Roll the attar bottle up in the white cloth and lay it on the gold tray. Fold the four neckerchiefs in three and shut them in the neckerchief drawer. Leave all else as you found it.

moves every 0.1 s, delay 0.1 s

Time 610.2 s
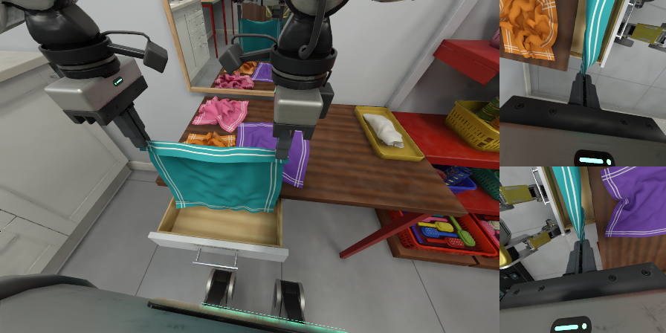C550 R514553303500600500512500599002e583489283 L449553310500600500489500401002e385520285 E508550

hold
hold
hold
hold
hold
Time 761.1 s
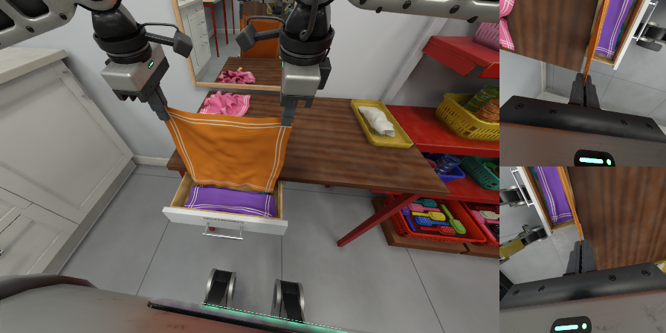C550 R519552325502599515511484598002e585502289 L452554333498599516488516402002e391517292 E508550

R498510487496500501500 L499511487496499501500
R499510485496500500500 L498511484496500501500
R499511484496500500500 L498511483496500500500
R498512483495500501500 L498511483496500500500
R498512483495500501500 L498512483495500501500
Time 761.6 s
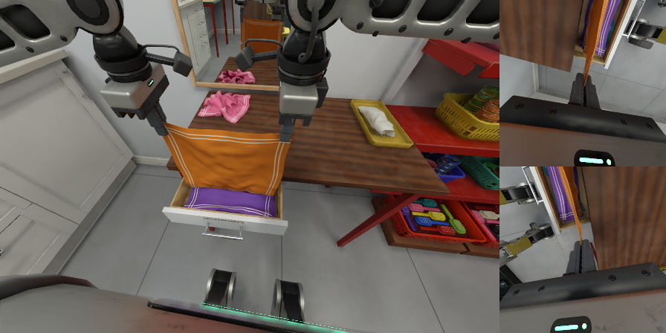C550 R518558317501600508511491599002e587506290 L451560325498600509489509401002e388520289 E508550

R498513483496500500500e502502500 L498513483495500501500e496501495
R498513483496500500500 L498513483496500500500
R498513482496500501500 L498512483496500500500
R498513483496500501500 L498514483496500500500
R498514485496500500500 L498514484496500501500
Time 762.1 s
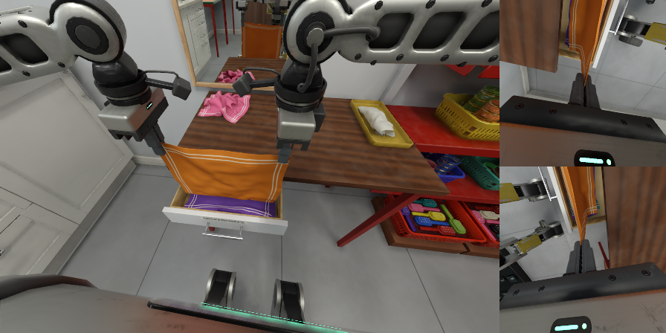C550 R517565308500600501511499599002e588508290 L450567316497600501488501401002e386521286 E508550

R498514487497500500500 L498514487497500501500
R499514489497500500500 L499514491498500500500
R500514494 L500514494498500500500
R499514499 L500513498
R500514503 L500513503
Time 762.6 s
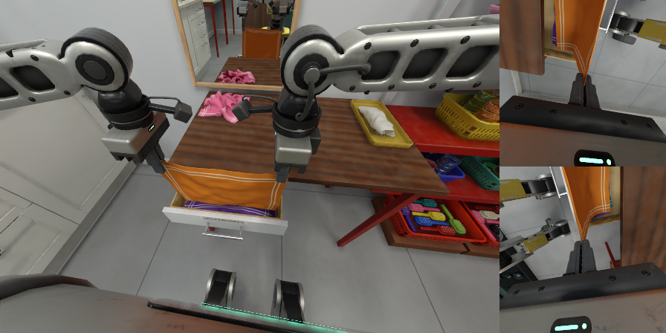C550 R517572302500600496512504599002e587511291 L450574310496600497488497401002e385524285 E508550

R501513506 L500514507
R501513510 L501513509
R501512511501500500500 L502512511501500500500
R502512513502500500500 L502512513502500500500
R502511515503500500500 L501512515503500499500
